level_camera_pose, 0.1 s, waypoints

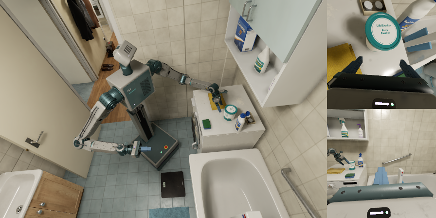R -239 994 455, 100 -5 -6, -7 -10 -99, 0. L 371 1182 911, 32 86 -40, -34 -29 -89, 110. Camera 1305, -11 77 62, 99 14 0
R440749364600495494493490401000 L593795478532586460466471411110

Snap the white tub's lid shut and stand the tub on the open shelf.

R451756373598502519519488403000 L594798481542571443452465420110
